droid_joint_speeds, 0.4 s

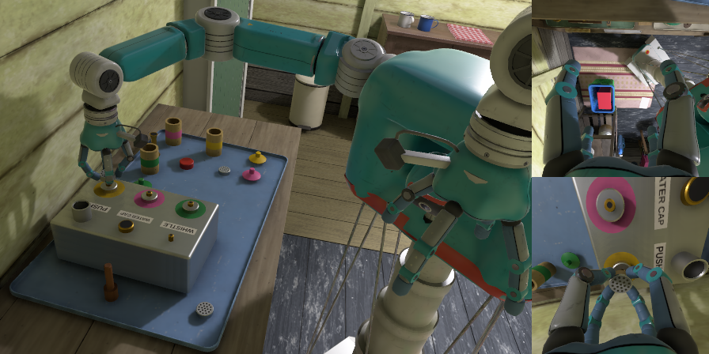R joints 71 72 -71 74 95 -84 32, 521 -471 141, 0 0 -100, 97 -26 0, 26, tips 0 -18 123, 20 0 123, 0 21 123, -20 0 123. L joints 115 58 -76 102 -58 97 -19, 391 153 383, 0 0 -100, 0 -100 0, 126, tips 0 73 123, 73 0 123, 0 -73 123, -73 0 123. Torso joints 442. Base. Camera 761 273 679, -55 -61 -57, -79 60 12

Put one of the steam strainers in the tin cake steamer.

[-0.04, -0.04, 0.01, -0.06, 0.03, 0.02, -0.04, 0.91, 0.000, 0.000, 0.000, 0.000, 0.000, 0.000, 0.000, 0.000, 0.000, 0.000, 0.000, 0.000, 0.00, 0.00, 0.00, 0.00, 0.00, 0.00, 0.00, 0.00, 0.000, 0.000, 0.000, 0.000, 0.000, 0.000, 0.000, 0.000, 0.000, 0.000, 0.000, 0.000, 0.000, 0.000, 0.000, 0.000]
